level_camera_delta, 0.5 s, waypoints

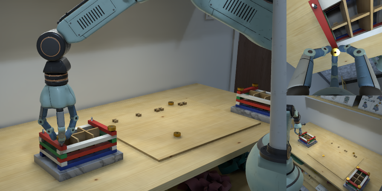R -222 393 931, 1 100 1, 98 0 -20, 21, tips 0 -16 146, 17 11 146, -15 10 145. Base. Camera 514, 0 28 96, 100 -1 0

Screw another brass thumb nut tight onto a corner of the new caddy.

R502487490500500500485t500504499i492497497m506497497 B500500500
